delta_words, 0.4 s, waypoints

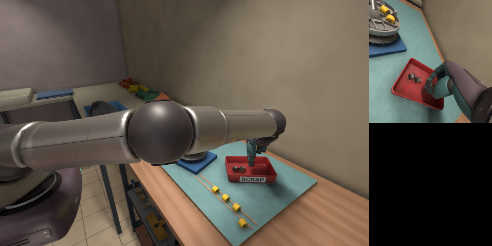R 231 423 584, -1 100 0, 18 0 98, 4, tips 15 34 125, 16 60 126, 7 45 63, -10 43 56, -22 42 51. Base. Camera 502, -1 41 91, 100 3 0

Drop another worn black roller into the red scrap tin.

R right 1 down 10 tipaway 0 close 4t502516495i502484494m500499500r500500500l501498502 B500500500
